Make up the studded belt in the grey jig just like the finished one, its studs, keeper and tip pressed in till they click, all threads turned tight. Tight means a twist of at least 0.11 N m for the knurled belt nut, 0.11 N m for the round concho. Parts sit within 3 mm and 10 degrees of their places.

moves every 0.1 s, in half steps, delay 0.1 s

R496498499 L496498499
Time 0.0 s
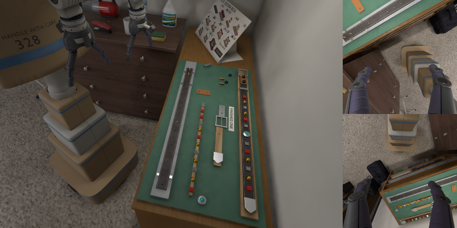C549 R435603383500600500559500581126t500426646i500574647e384525360 L469620444500600500441500419126t500575646i500426647e474533495

R496504499e509516497 L496504499e512524498
R496518499e519546489 L497516499e527564497
R497534499e523568488 L498532501e532594495
R497540499e517566494 L498540501e523586494
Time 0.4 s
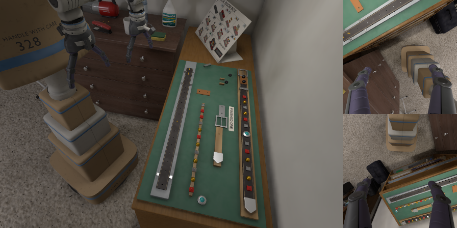C549 R435606383500600500559500581126t500426646i500574647e386529359 L469623444500600500441500419126t500575646i500426647e477539495

R496536499e508550499 L496536499e509560495
R494522500e503528503 L496520499e503530497
Re501512504
hold
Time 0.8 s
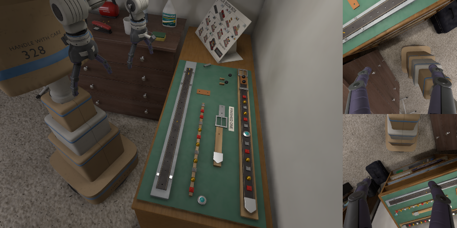C549 R435613383499600500559500581126t500426646i500574647e387540358 L469630444500600500441500419126t500575646i500426647e480553495

hold
hold
hold
L496498499
hold
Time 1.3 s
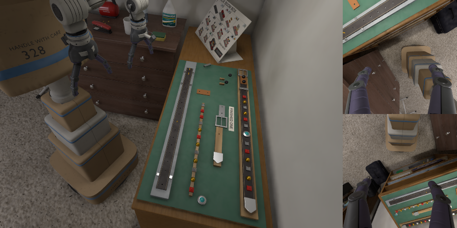C549 R435613383499600500559500581126t500426646i500574647e387540358 L469630444500600500441500419126t500575646i500426647e480553495

hold
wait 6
R493498498500496500500 L500500500t500491500i500510500
R488500491500488500500e493492492 L507504502t500488500i500512500e498496501
R476506479499472498500e478484474 L527518503t500489500i500511500e498494505
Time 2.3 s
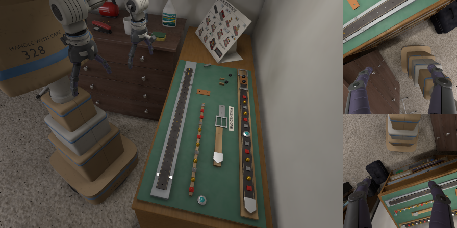C549 R435613382499600500557500582126t500426646i500574647e387540358 L470631444500600500441500419121t500569647i500432647e480553495

R460514465500454500500e466482457 L546532503t500492500i500510500e498498505
R444524450500440500500 L567546504t500494500i500511500e501504502
R434530438500432500500 L583554507t500495500i500511500e508518499
R428540432500430500500 L594562509t500494500i500511500
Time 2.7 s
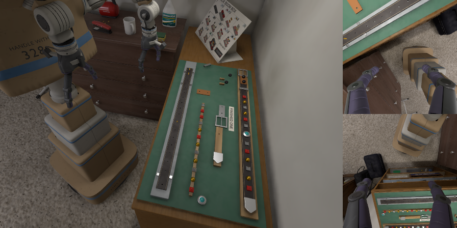C549 R426617374500600499523500597126t500426646i500574647e380536348 L482639445499600500441500419096t500558646i500446647e479552496

R428544432501430502500 L597564511t500493500i500511497
R425546431501428502500 L598566513t500492500i500511493
R425546431500428500500 L597566511t500492500i500512487
R426540433500428500500 L594564509t500492498i500512487
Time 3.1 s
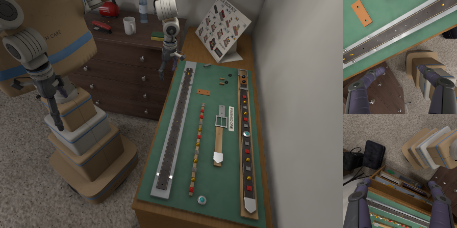C549 R410627358500600500469500595126t500426646i500574647e369539330 L504654448498600500441499419072t500549646i500460642e483561493

R431534435498430501500 L589558507t500492494i500510490e513560457
R441526446498438501500 L574550506t500492491i500503496e509560454
R456516460498448501500 L553538507t500491488i500502498
R471508476498464501500 L533522503t500489489i500502500
